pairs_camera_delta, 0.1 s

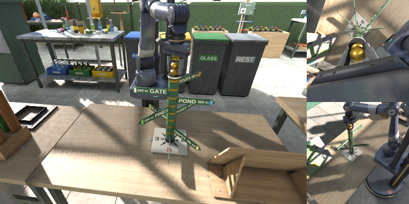R 97 -145 753, 0 84 54, -74 -36 57, 47. Base. Camera 729, 0 -84 -54

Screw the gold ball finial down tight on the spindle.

position x=+0 y=+0 z=+0 rotation rx=+0.0 ry=-6.6 rz=-4.1 grip=-17 | base forward=+0 left=+0 turn_left=+0.0
